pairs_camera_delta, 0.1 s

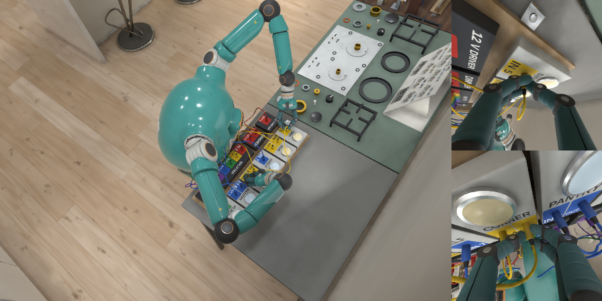R 108 118 1554, -51 -2 86, -76 49 -44, 3, tips 0 -8 144, 12 13 147, -12 10 145. L 298 -114 1644, 9 90 42, 98 -1 -17, 0, tips 0 7 144, 12 0 143, -12 -12 144. Base. Camera 1475, -13 -47 -87

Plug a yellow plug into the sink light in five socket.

R: position x=+1 y=+4 z=+7 rotation rx=-0.1 ry=+0.0 rz=+0.0 grip=-3 thumb thumb_x=+0 thumb_y=+15 thumb_z=-7 index index_x=+0 index_y=-16 index_z=-6 middle middle_x=+0 middle_y=-11 middle_z=-4 | L: position x=+0 y=+5 z=+8 rotation rx=+0.6 ry=-0.3 rz=+0.2 thumb thumb_x=+0 thumb_y=-15 thumb_z=-8 index index_x=+0 index_y=+5 index_z=-2 middle middle_x=+0 middle_y=+12 middle_z=-3 | base forward=+0 left=+0 turn_left=+0.0
